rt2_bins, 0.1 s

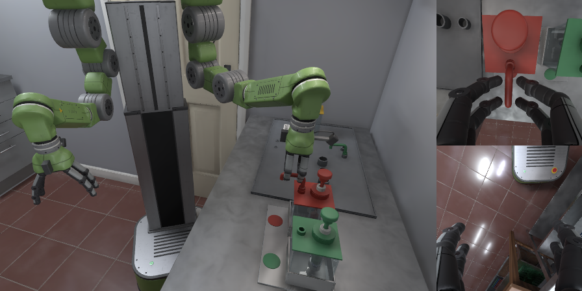R 373 -266 956, 0 0 -100, 0 100 0, 126, tips 18 -74 147, 18 74 147, -18 74 147, -18 -74 147. L 498 373 1006, -4 1 -100, 89 -45 -4, 20, tips 18 17 147, 18 -18 146, -18 -18 147, -18 18 147. Base. Camera 1026 46 1454, -84 18 -52, 21 98 -1

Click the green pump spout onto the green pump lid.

0 128 128 128 128 128 128 0 128 128 128 128 128 128 128 128 128 128 128 128 128 128 132 128 128 128 214 128 128 128 128 128 128 128 128 128 128 128 128 128 128 128
